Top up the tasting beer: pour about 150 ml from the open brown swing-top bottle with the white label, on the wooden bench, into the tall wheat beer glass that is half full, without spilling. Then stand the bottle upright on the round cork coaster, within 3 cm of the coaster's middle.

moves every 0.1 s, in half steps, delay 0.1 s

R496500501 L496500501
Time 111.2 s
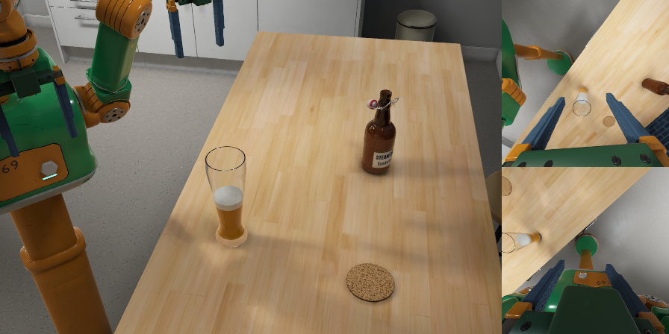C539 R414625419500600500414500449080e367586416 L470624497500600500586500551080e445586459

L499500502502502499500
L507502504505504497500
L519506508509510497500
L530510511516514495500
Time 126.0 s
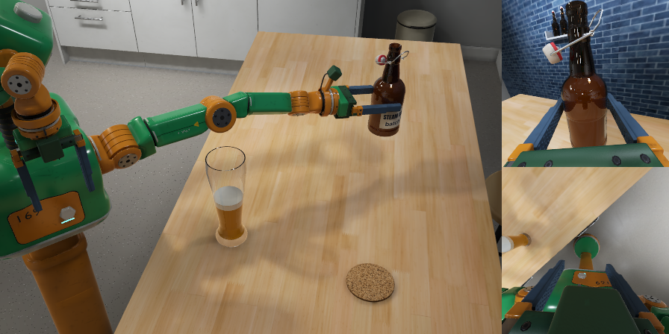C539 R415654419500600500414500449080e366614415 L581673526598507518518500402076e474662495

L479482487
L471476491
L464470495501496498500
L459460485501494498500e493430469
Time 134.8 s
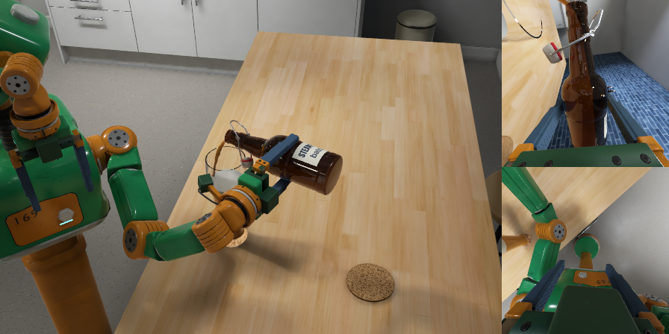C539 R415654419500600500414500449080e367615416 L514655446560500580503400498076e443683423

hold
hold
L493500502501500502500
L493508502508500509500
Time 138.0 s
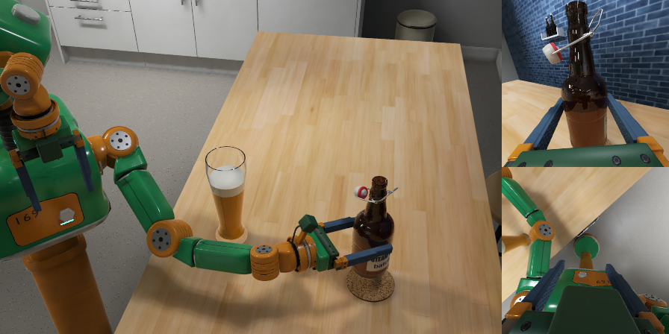C539 R415654419500600500414500449080e366615416 L555692430594507533533499406076e452692432

hold
hold
hold
hold
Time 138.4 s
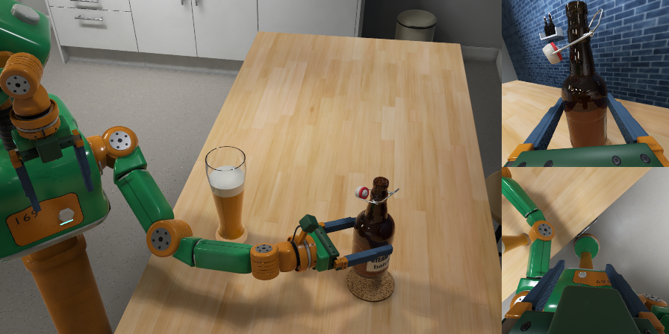C539 R415654419500600500414500449080e366615416 L556692430594507532532500405076e452692432

L498504501
L500518500
L502536501
L502546501
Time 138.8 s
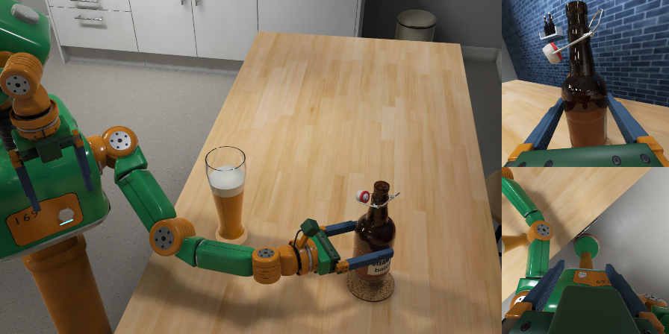C539 R415654419500600500414500449080e366615416 L556696429594507532532499405076e453692433

L500540500
L496528501501502502510
L493514502
hold
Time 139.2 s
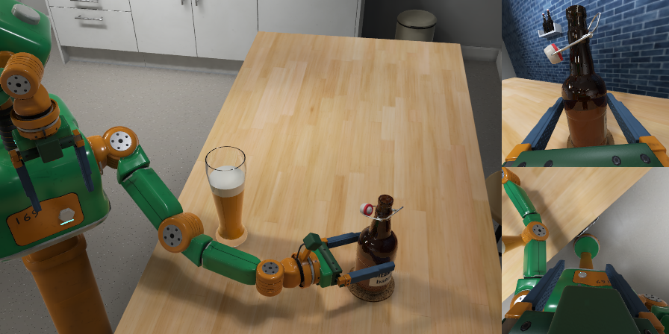C539 R415654419500600500414500449080e366614416 L557704429595507532532500405080e457693437

L497502503500500500500
L499502502
hold
hold
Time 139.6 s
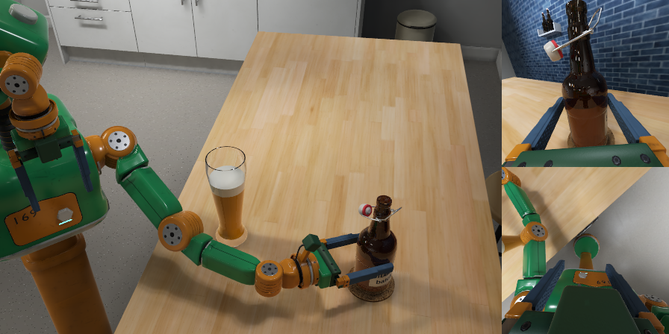C539 R414654419500600500414500449080e367615416 L557704429595507532532500405080e458693437

hold
hold
L488496498
L478496495
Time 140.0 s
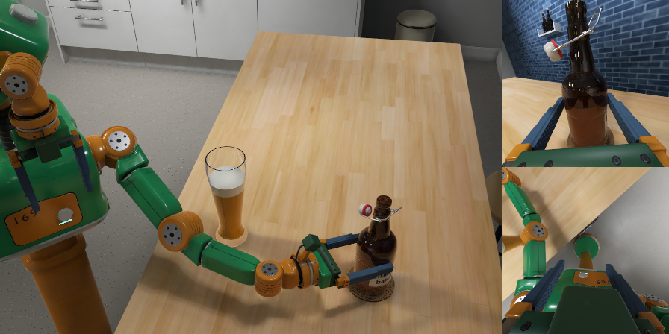C539 R414654419500600500414500449080e367615416 L557704429595507532532500405080e457693437

L464496489
L448494484
L429492478
L420490475
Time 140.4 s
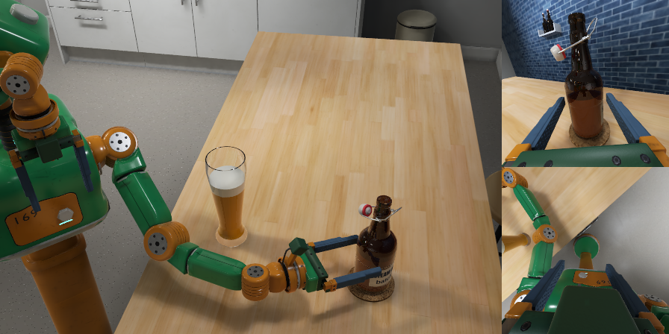C539 R415654419500600500414500449080e367615416 L549704426595508531532500405080e450697434

L423492479
L434492482
L458494487
L479498494e494506505
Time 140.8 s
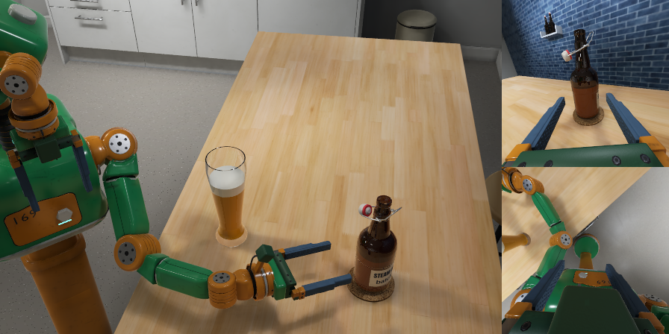C539 R414654419500600500414500449080e367615416 L535703422595508531532500405080e436700431

hold
hold
hold
L496496501
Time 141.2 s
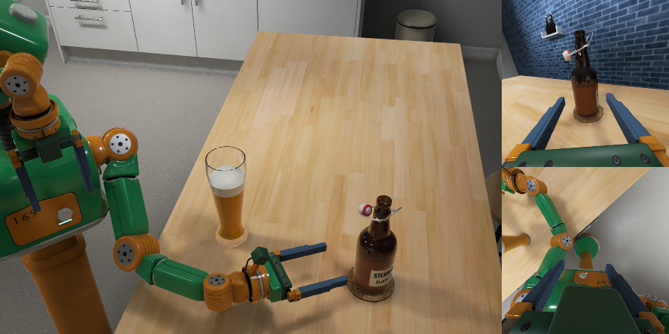C539 R415654419500600500414500449080e367615416 L534703421594508532532500405080e435701431

hold
hold
hold
hold
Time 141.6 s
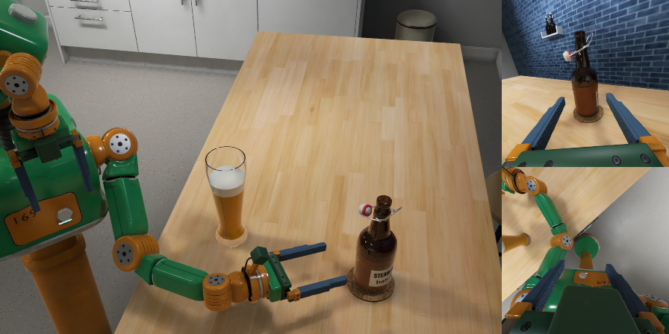C539 R414654419500600500414500449080e367615416 L533703421594507532532500405080e435701431

hold
hold
hold
hold
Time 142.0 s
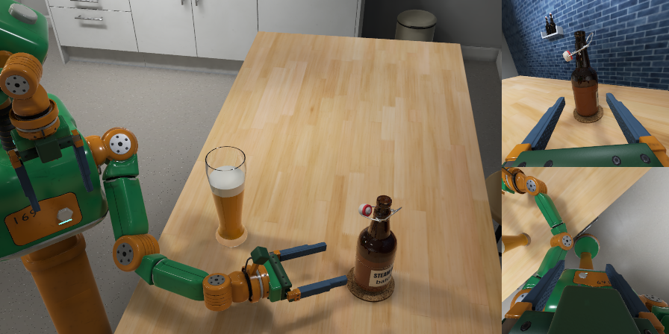C539 R414654419500600500414500449080e367615416 L533703421594507532532500405080e435701431

hold
hold
hold
hold
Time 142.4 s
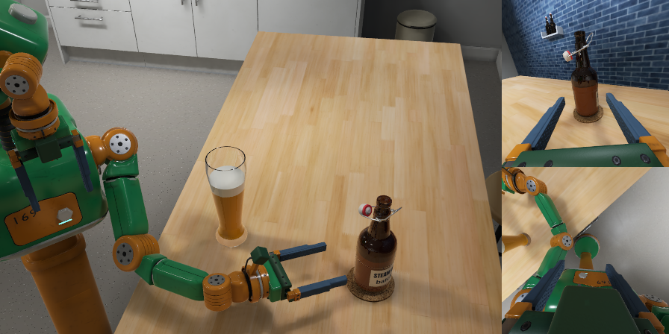C539 R414654419500600500414500449080e367615416 L533703421594507532532500405080e435701431

hold
hold
hold
hold
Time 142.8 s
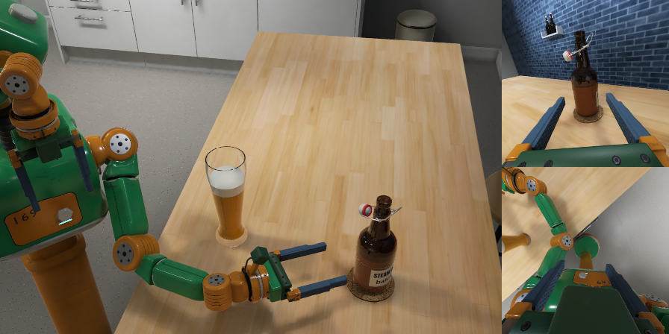C539 R414654419500600500414500449080e367615416 L533703421594507532532500405080e435701431

done
